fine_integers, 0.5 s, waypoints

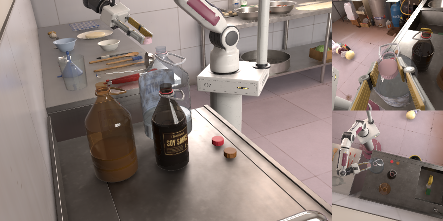R 536 -157 382, 13 85 -51, 99 -15 0, 42. Camera 1620 459 674, -80 -41 -44, -42 91 -8
53614,-15728,38197,-17329,-14907,-9839,4201

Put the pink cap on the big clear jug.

54844,-9978,37566,-15555,-14996,-9888,2912
